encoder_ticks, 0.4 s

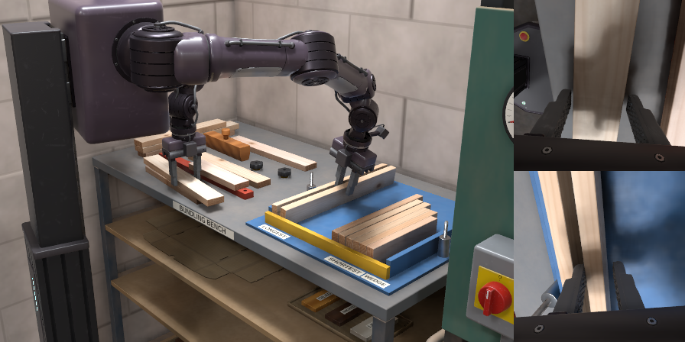R joints 88 10 -118 52 -56 27 -55, 602 -60 59, -6 25 -97, 24 -94 -25, 29. L joints 88 65 -125 131 -61 -23 66, 285 241 36, -1 0 -100, 99 11 -1, 59. Torso joints 816. Base. Camera -282 -1319 685, 42 83 -36, 89 -45 -1
3047,2160,701,2640,1410,2358,1427,29,3055,2785,622,3534,1355,1781,2801,59,816,0,0,2048

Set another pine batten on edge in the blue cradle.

3046,2153,697,2629,1407,2364,1426,23,3052,2787,622,3532,1362,1779,2794,10,816,-1,0,2048
